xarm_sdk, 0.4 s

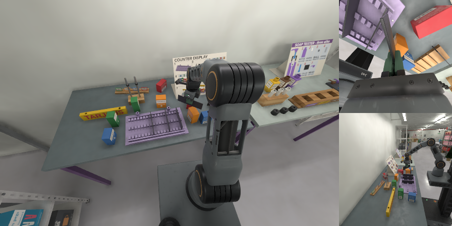R 507 -31 166, 0 0 -100, 80 -59 0, 3. Base. Camera 14 157 709, 61 -8 -79, -13 -99 0
arm.set_servo_cartesian([506.7, -31.4, 165.9, 179.9, 0.2, 53.6])
arm.set_gripper_position(30)
base.move(0.0, 0.0, 0.0)

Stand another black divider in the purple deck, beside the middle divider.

arm.set_servo_cartesian([486.5, 85.3, 160.6, 179.8, -0.1, 35.2])
arm.set_gripper_position(3)
